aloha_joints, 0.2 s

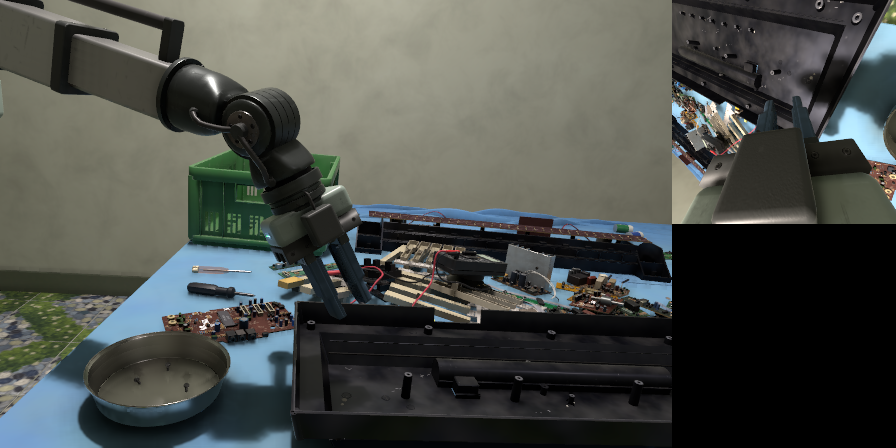R joints 25 78 120 120 10 -50 38, 812 -329 115, 49 -8 -87, -82 -39 -42, 25. Camera 746 -846 342, 9 96 -26, 99 -7 8
[0.444, 1.366, 0.120, 0.120, 0.181, -0.871, 0.659, 0.26]

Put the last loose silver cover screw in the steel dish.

[0.431, 1.374, 0.150, 0.150, 0.333, -0.895, 0.707, 0.26]
